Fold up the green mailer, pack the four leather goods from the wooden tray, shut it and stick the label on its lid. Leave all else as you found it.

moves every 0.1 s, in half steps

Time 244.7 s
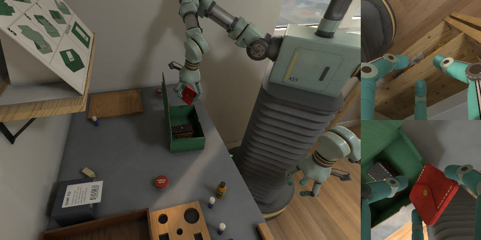C543 R509634441489599510583504556066t500472644i543518646m456518646e512546500 L611666347493600497511498401039t500528647i524486646m476486647e682630343

R519522417470526504500
R504528436475532518500
R495532450476536528500
R491532456478538532500
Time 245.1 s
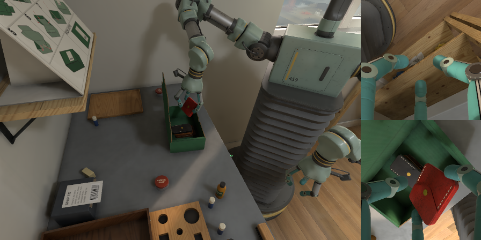C543 R509640429479598499590520538066t500472644i543518646m456518646e509548492 L611666347493600497511498401039t500528647i524486646m476486647e682630343

R489534461478538534500e485502427
R490538463480534537500e484506409
R492546466481526541500
R494554472485514547500
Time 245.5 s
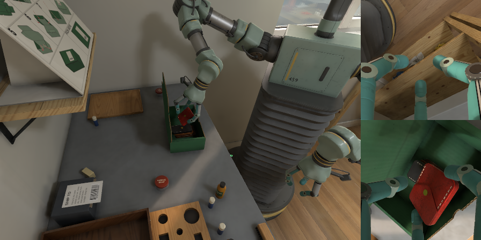C543 R506647423457590494588543517066t500472644i543518646m456518646e506549477 L611666347493600497511498401039t500528647i524486646m476486647e682630343

R498556476487506545500
R503552484490500533500
R503542490493500520500
R502530498495500512500
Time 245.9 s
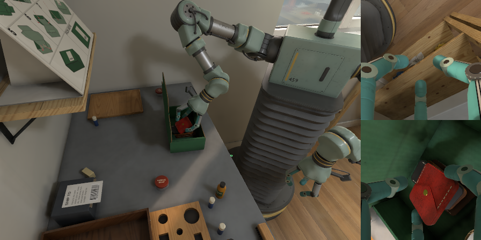C543 R505656419441580490579560514066t500472644i543518646m456518646e505555456 L611666347493600497511498401039t500528647i524486646m476486647e682630343

R502518500
R502510502
hold
hold
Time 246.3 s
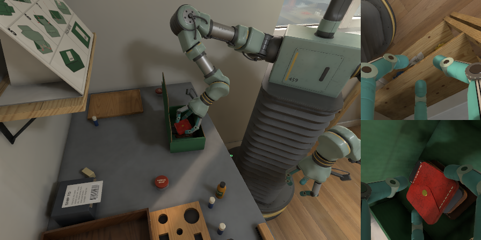C543 R505658419439579489578562513066t500472644i543518646m456517646e505558453 L611666347493600497511498401039t500528647i524486646m476486647e682630343

hold
R502498502
hold
R502500502
R500500504
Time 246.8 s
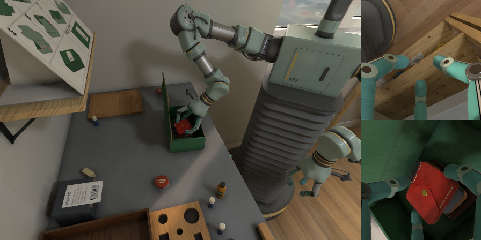C543 R505658419439579490578562513065t500472644i543518646m456517646e505558453 L611666347493600497511498401039t500528647i524486646m476486647e682630343

R500500504
hold
hold
Rt500499500i482496497m519496497 L502468502
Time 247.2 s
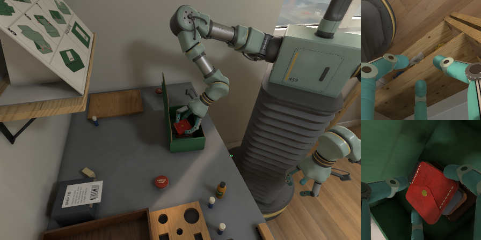C543 R505658420439579489578562513065t500472644i543518646m456517646e504558453 L611666347493600498511498401039t500528647i524486646m476486647e682630343

R502496502t500492502i488500499m513500499 L502438502
R502494502t500479503i499507500m501506500 L502424500
R504494502t500472503i507511501m493511501 L504434502
R504492502t500478501i509510500m492511500 L504458502
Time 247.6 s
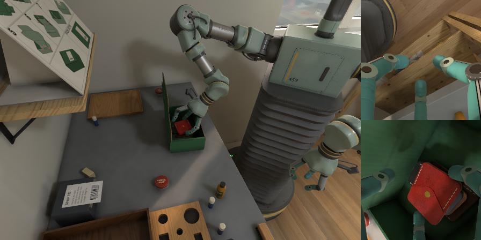C543 R505658420439579490578562513084t500452647i546523646m453523647e504558453 L611656347493600497511498401039t500528647i524486646m476486647e681620339

R504488502i508509500m493509500
R506478502i504504500m497504500
R506466504502500498500i500501500m500501500e503480522
R507448516505500484500e500470584
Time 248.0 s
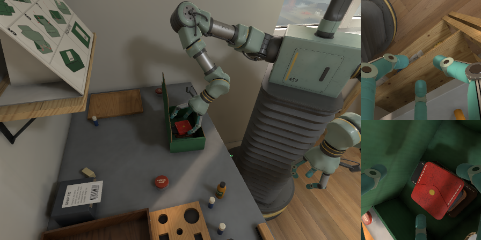C543 R505654420440579490578561514104t500441647i552530647m448530647e505556455 L612654347493600498511498401039t500528647i524486646m476486647e681618338

R510434527508502463500e501464642
R511426539507502451500
R513424543507500447500
R506438556503498460500
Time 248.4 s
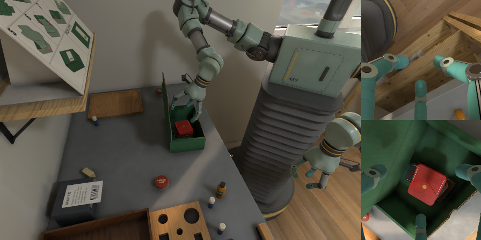C543 R507643427463593495592537515103t500441647i552530647m448530647e506550482 L612654348493600497511498401039t500528647i524486646m476486647e681618338

R499458570
R493476573
R492486567 L502498500
R495490544
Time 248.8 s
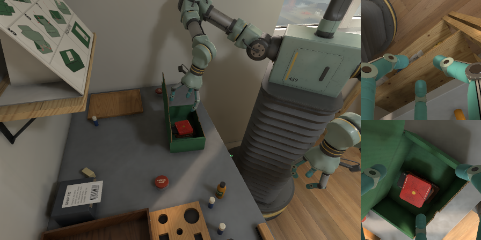C543 R506639438470595494594531516103t500441647i552530647m448530647e511552502 L612654347493600497511498401039t500528647i524486646m476486647e681618338

R500492524
hold
hold
R502498502
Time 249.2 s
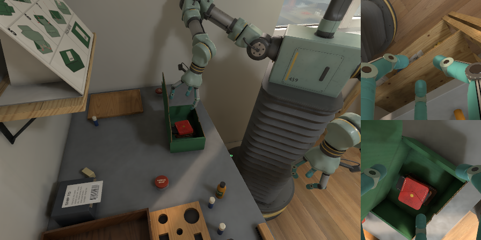C543 R506639440469595494594531516103t500441647i552530647m448530647e512551505 L612654347493600498511498401039t500528647i524486646m476486647e681618338

hold
L502494502
R502498502e492506497 L502488502e496498502
Re488506497 L502480500e496490504
Re484504495 L502472500e496480504
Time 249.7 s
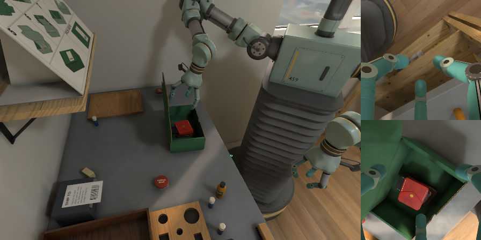C543 R506639440469595495594531516103t500441647i552530647m448530647e512551505 L611652347493600497511498401039t500528647i524486646m476486647e681617338

Re482502493 L502466502e498470502
Re479502491 L502460502e498464502
Re479504491 L504454502e498458502
Re478506493 L504448500e498454502
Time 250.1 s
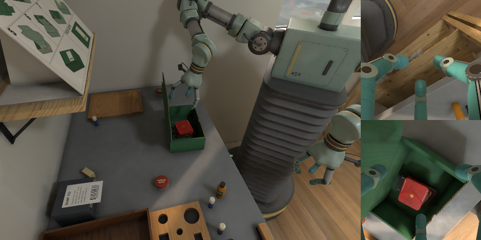C543 R506639440469595495594531516103t500441647i552530647m448530647e509551504 L611647347493600497511498401039t500528647i524486646m476486647e681611338

Re480508493 L504446502e498452502
R502498504500500500500e482510495 L502446502e498450502
Re484512497 L502448502e498452502
Re486514499 L502452502e498454500
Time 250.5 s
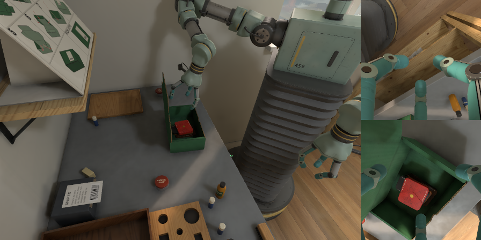C543 R506639440469595495594531516103t500441647i552530647m448530647e506551504 L611638347493600497511498401039t500528647i524486646m476486647e681602338

Re490516501 L502456500e498460500
Re492516503 L502462500e498466500
Re494514502 L504468500e498472500
R502496502 L504474502e500478500
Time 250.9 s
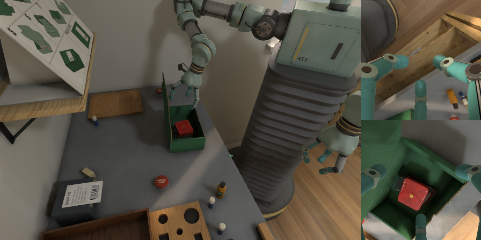C543 R506639440470595495594531516103t500441647i552530647m448530647e504553504 L611631347493600497511498401039t500528647i524486646m476486647e681595338

Le498492502
L502492502
hold
hold
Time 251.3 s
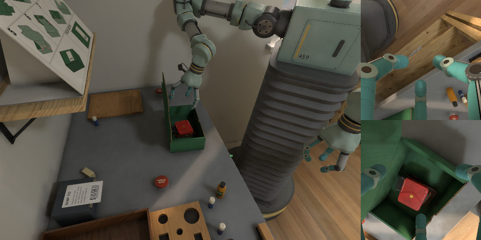C543 R506639440469595495594531516103t500441647i552530647m448530647e504553504 L611629347493600498511498401039t500528647i524486646m476486647e681594338

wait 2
R502494500
B500500499
R502496498500498500500 B501501497
B501501496
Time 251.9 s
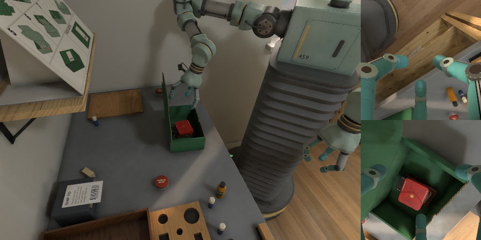C543 R506639440469595495594531516103t500441647i552530647m448530647e504554504 L611629347493600497511498401039t500528647i524486646m476486647e680594338

R504498496 B501501496
R502496494500498500500 B501502495
R502496494 B501502494
R501496492500496500500 B501502493
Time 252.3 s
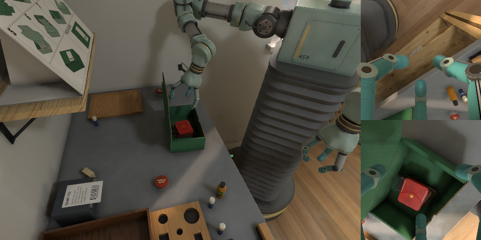C543 R506639440470595495594531516103t500441647i552530647m448530647e505556506 L610629347493600498510498400039t500528647i524486646m476486647e679594337

R503496490500496500500 B501502493
R501498490500496500500 B502503491
R501496488500496502500 B502503490
R499496488500496502500 B502503490
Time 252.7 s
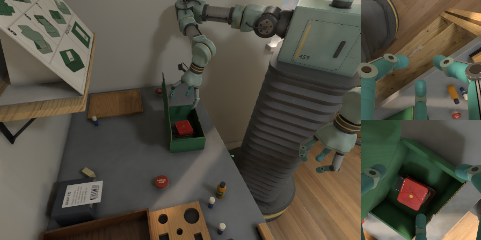C543 R506639440470595495594531516103t500441647i552530647m448530647e507564509 L608629347493600498507498400039t500528647i524486646m476486647e677594335

R500496486500494500500 B502503489
R500496486500494500500e506568501 B502503488
R502498484500494500500 B502504487
R500498482500494500500 B503504487
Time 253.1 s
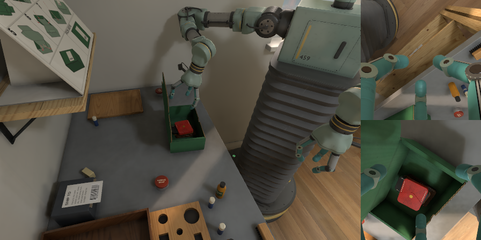C543 R506639441470595495594531516103t500441647i552530647m448530647e511574512 L605629347493600498504498400039t500528647i524486646m476486647e673594332

R501496480500492500500 B503504486
R500496476500492500500 B503504485
R500498476500492502500 B503505484
R500496476500492502500 B504505483
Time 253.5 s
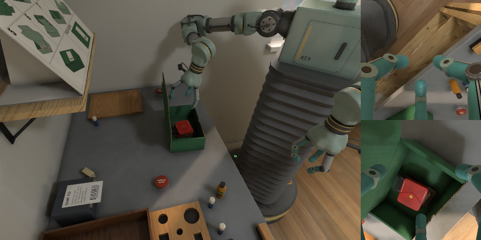C543 R506639441470595495594531516103t500441647i552530647m448530647e515582513 L601629346493600498499498400039t500528647i524486646m476486647e669594329

R501496475500492500500 B503505482
R501496473500492500500 B503505482
R500498473500492500500 B504506481
R500498471498490500500 B504506481
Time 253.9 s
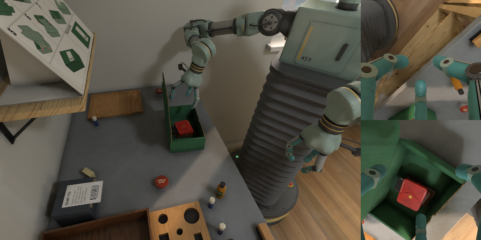C543 R506639441470595495594531515103t500441647i552530647m448530647e519588514 L597629346493600499494498400039t500528647i524486646m476486647e663594325

R498498467498490500500 B504506480
R500496469500490500500 B504506480
R500496469500490500500 B504506479
R501496466500488500500 B504506478
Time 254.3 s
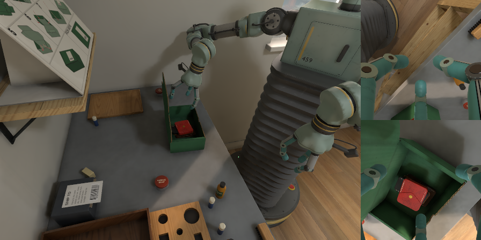C543 R506639441470595495594531515103t500441647i552530647m448530647e523593514 L592629346493600499488498401039t500528647i524486646m476486647e657594322

R500496466500488500500 B504506478
R500498466501490502500 B505507477
R500498464501490502500 B505507477
R501498461500488500500e494530462 B505507476
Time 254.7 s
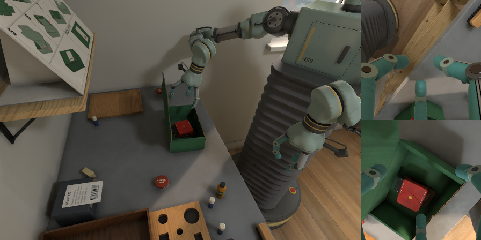C543 R506639441469595495594531515103t500441647i552530647m448530647e527597513 L586629347493600499481498402039t500528647i524486646m476486647e649594318

R500496461500488500500e496530461 B504507476
R500496463498488501500 B505507476
R500496463498488501500 B505507476
R499498463500488500500 B505507475
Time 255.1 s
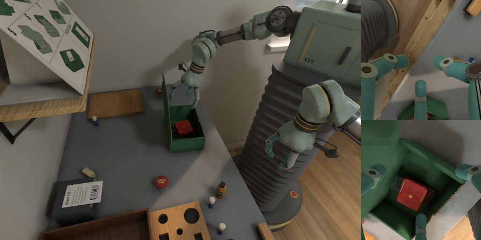C543 R506639441469595495594531516103t500441647i552530647m448530647e532601512 L580629348493600500474498403039t500528647i524486646m476486647e641594315

R497498461500488500500 B505507475
R498496461501488502500 B505507475
R499496460500488500500 B505507474
R501496459500488500500 B505508474
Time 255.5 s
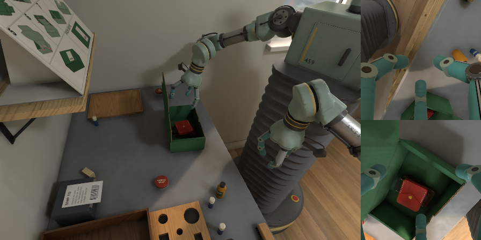C543 R506639441469595495594531515103t500441647i552530647m448530647e536604510 L575629350493600501468498405039t500528647i524486646m476486647e632594312

R500496459500488500500 B505508474
R501496458498488501500 B505508474
R500496458498486501500 B505507474
R500496460500486500500e492522458 B505507474
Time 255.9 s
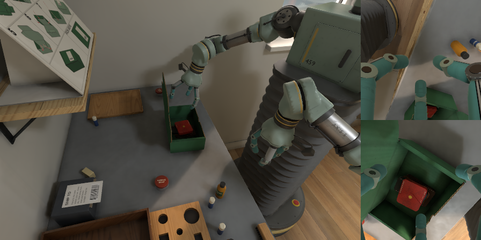C543 R506639441470595495594531515103t500441647i552530647m448530647e540606509 L568629352493600501460498408039t500528647i524486646m476486647e623594310

R499498460500486500500 B505507474
R499498460500488500500 B505508474
R499496458500488500500 B505508474
R500496457501488502500 B505508474
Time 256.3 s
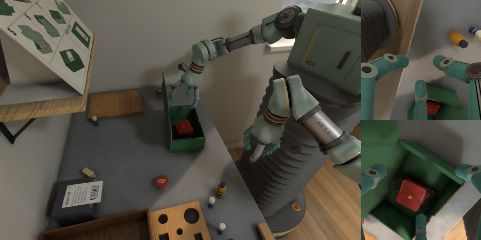C543 R506639442470595495594531515103t500441647i552530647m448530647e544609506 L563629355493600502454498411039t500528647i524486646m476486647e614594308

R501496459500488500500 B506507474
R498496460498488501500 B506507474
R497496460498488501500 B505507475
R500498460500488500500 B504508475
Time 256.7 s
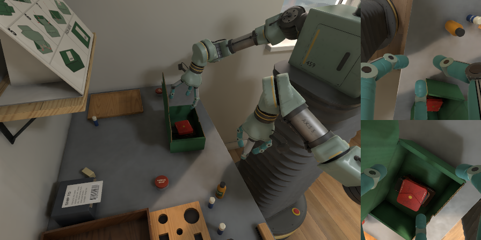C543 R505639441470595495594531515103t500441647i552530647m448530647e548610505 L556629358493600502446498416039t500528647i524486646m476486647e604594308

R500496462501488501500 B505508475
R501496460500488500500 B505507475
R499496459500488500500e490516459 B505507476
R498498462500488500500 B505507476
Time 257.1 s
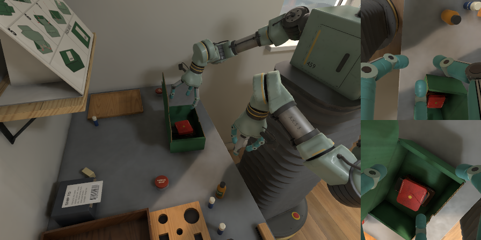C543 R506639441469595495594531515103t500441647i552530647m448530647e551611502 L552629361493600503441498419039t500528647i524486646m476486647e596594307

R499498463500488500500 B505507476
R498496463499488501500 B504507476
R500496463499488502500 B504507477
R501496464500488500500 B504506478
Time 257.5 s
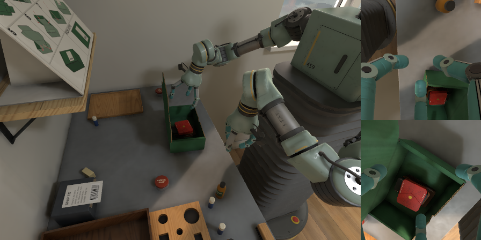C543 R506639441469595495594531515103t500441647i552530647m448530647e555613500 L546629365494600503435498424039t500528647i524486646m476486647e587593308

R501496464500490500500 B505506478
R499496466500490500500 B505506479
R498498466500490500500 B504506479
R499498467500490500500 B504506480
